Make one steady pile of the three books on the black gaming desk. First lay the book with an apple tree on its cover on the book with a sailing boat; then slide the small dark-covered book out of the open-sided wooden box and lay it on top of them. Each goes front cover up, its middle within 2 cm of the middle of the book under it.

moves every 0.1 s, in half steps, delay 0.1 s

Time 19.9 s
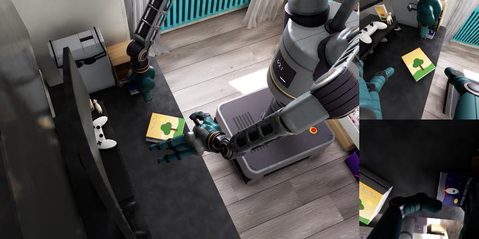C564 R467890473505599487459514590098t500534667i537664705m500660709r463660710e521734550 L511853414448568551570500571165t500598732i537336706m500405735r463336706e613697373

R538484473484486493500m500504496r500504496
R540486479488484493500m500505494e499518518
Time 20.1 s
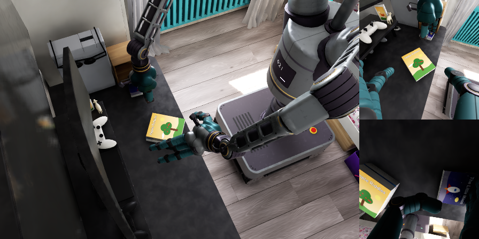C564 R471888470508598483455519587100t500534667i537664705m500662708r463663707e521734553 L511853414448568551570500571165t500598732i537336706m500405735r463336706e613697373

R535488488492484493500i500499501m500504496r500501499e499514510
R523490494494488496500i500498502m500501499
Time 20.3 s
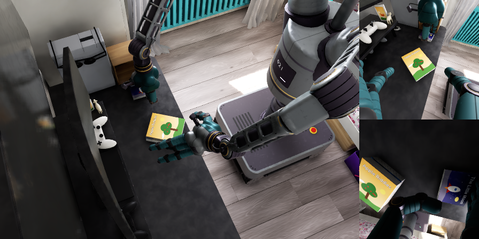C564 R475887468511598481450522584102t500534667i537665705m500664706r463664706e521734555 L511853414448568551570500571165t500598732i537336706m500405735r463336706e613697373

hold
R504498500i500497502m500499501
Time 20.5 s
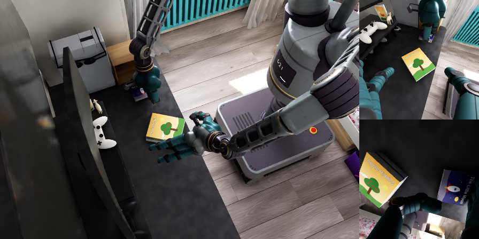C564 R476887468512597480449523583103t500534667i537664706m500665705r463663707e521734555 L511853414448568551570500571165t500598732i537336706m500405735r463336706e613697373

Ri500497503
Ri500497503m500499501
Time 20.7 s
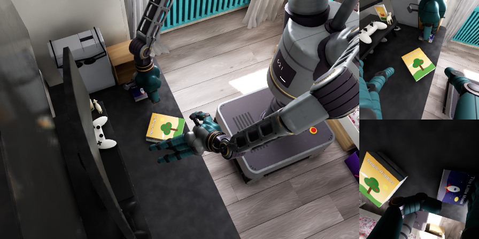C564 R476887468512597480449524583102t500534667i537663707m500664705r463664707e521735555 L511853414448568551570500572165t500598732i537336706m500405735r463336706e613697373

hold
Ri500500501
R502496498i500501499
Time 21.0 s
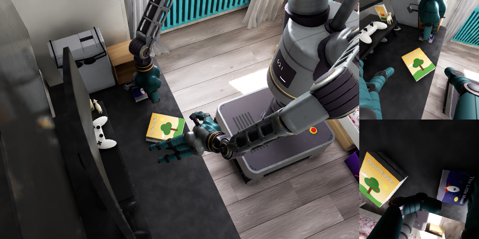C564 R476887468512597480449524583102t500534667i537663708m500664706r463664707e521735556 L511853414448568551570500572165t500598732i537336706m500405735r463336706e613697373

Ri500503496
Ri500504496
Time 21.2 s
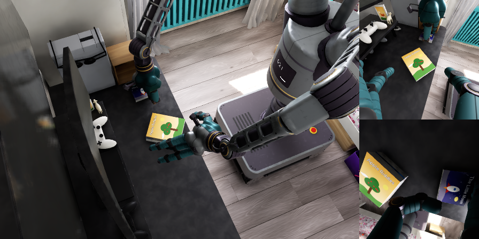C564 R476887468512597480449524583102t500534667i537662709m500664706r463664707e521735555 L511853414448568551570500572165t500598732i537336706m500405735r463336706e613697373

Ri500504496
hold
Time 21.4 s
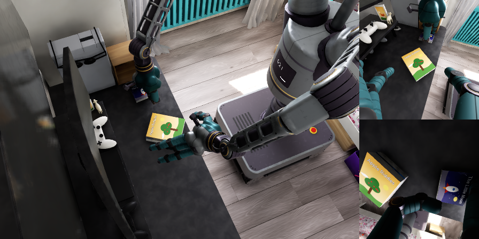C564 R476887467512597480449524583102t500534667i537662708m500664706r463664707e521735555 L511853414448568551570500572165t500598732i537336706m500405735r463336706e613697373

R502492500i500504496 L500498504t500498500m500503500
R504476498i500504496 L491504517502502502500i500501501m500504500r500501501
